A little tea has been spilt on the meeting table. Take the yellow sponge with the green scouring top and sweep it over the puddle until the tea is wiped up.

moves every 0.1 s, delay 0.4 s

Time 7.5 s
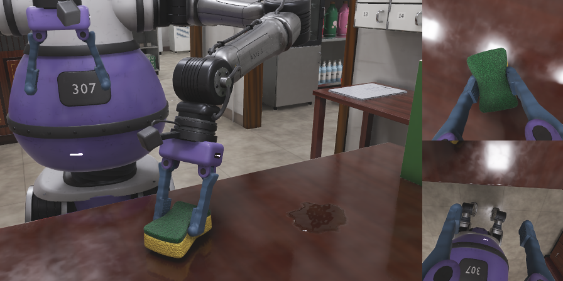C520 R441536410500600500403500477100e362492410 L486579378481593467413500550044e538512461

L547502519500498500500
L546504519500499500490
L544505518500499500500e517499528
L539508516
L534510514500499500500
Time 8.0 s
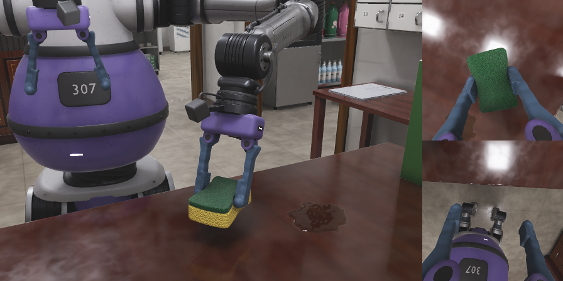C520 R441536410500600500403500477100e362492410 L507573386483593467412500547049e551508475

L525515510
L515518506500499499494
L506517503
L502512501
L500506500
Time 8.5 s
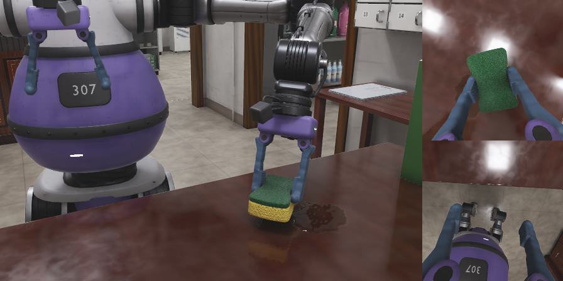C520 R441536411500600500403500477100e362493410 L527578394483593467411500546041e558509488

hold
hold
hold
hold
L503503498501500501500
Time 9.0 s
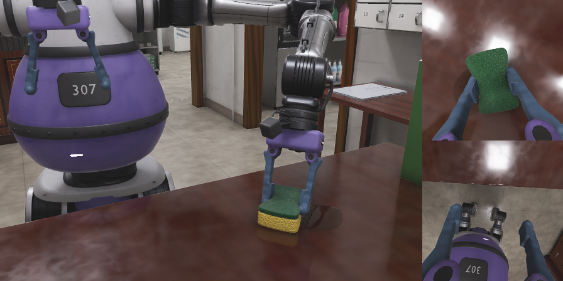C520 R441536411500600500403500477100e362493410 L529583395484593466411501545042e558511488

L507504496
L514504493
L521503490
L525503488
L526503488
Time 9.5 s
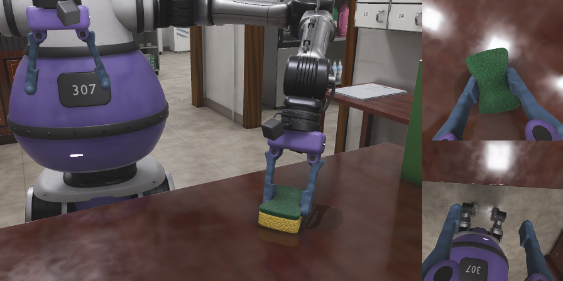C520 R441536411500600500403500477100e362493410 L530583394483593467411499545042e557512488

L527503488e495501491
L528503489e495501492
L526503498e499501498
L523503509
L518502519
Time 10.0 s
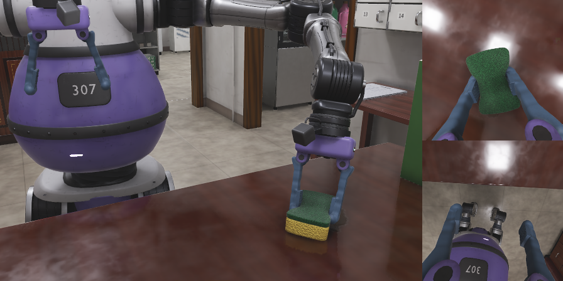C520 R441536411500600500403500477100e362493410 L541583388482593467411499545042e556513485

L508503524
L494503523
L482503519
L476503516
L474502514
